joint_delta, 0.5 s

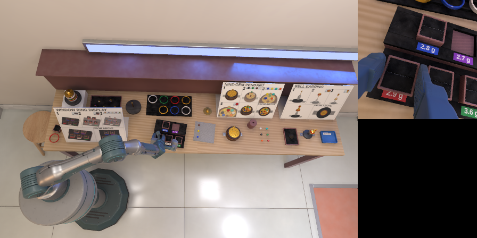R joints 63 68 86 81 31 47, 445 -536 51, 59 -3 -81, -5 -100 0, 48. Torso joints 312. Base. Camera -13 -637 1630, 36 0 -93, 11 -99 4

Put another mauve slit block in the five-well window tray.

R494520484516498488492 B500500500
